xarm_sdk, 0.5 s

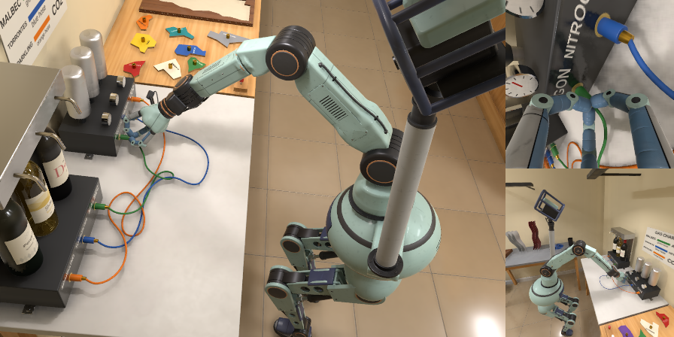R 691 72 821, 62 36 -69, -72 -8 -69, 2, tips 0 -6 129, 9 4 135, -10 4 134. Base. Camera 122 913 1831, 13 -65 -75, -94 -33 12
arm.set_servo_cartesian([690.5, 71.6, 820.7, -135.3, 12.3, -72.1])
arm.set_gripper_position(11)
arm.move_thumb(0.0, -6.0, 129.3)
arm.move_index(8.8, 4.5, 134.5)
arm.move_middle(-9.9, 4.4, 134.4)
base.move(0.0, 0.0, 0.0)

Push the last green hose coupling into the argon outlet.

arm.set_servo_cartesian([700.2, 75.0, 820.8, -135.0, 12.2, -72.1])
arm.set_gripper_position(3)
arm.move_thumb(0.0, -3.3, 127.7)
arm.move_index(-6.2, -3.9, 122.6)
arm.move_middle(5.1, -3.0, 123.4)
